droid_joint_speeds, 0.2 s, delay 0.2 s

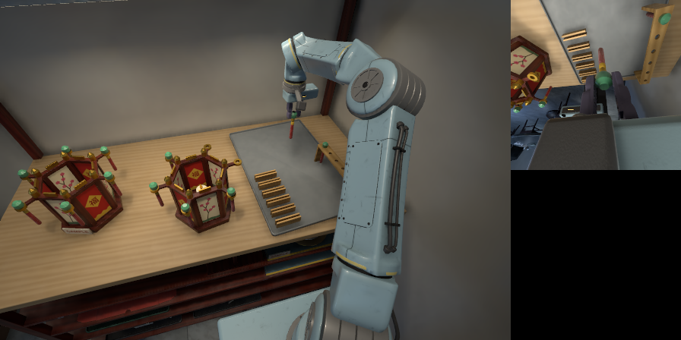R joints 33 46 43 69 -58 91 -24, 658 -125 296, 0 0 -100, 8 -100 0, 21. Torso joints 579. Base. Camera 18 164 747, 67 -18 -72, -25 -97 0

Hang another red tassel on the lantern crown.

[-0.42, 0.02, -0.01, -0.14, -0.05, 0.14, 0.29, 0.99, 0.002, 0.000, 0.000, 0.00]
